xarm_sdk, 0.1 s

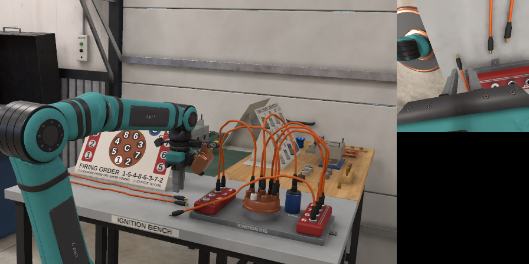R 430 -32 96, 0 0 -100, 99 11 0, 24. Base. Camera -795 -722 539, 87 45 -18, 46 -88 5
arm.set_servo_cartesian([429.6, -32.2, 95.7, 180.0, 0.1, 96.3])
arm.set_gripper_position(183)
base.move(0.0, 0.0, 0.0)

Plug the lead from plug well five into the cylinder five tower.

arm.set_servo_cartesian([417.4, -38.3, 53.2, 180.0, -0.4, 100.8])
base.move(0.0, -0.1, 0.0)
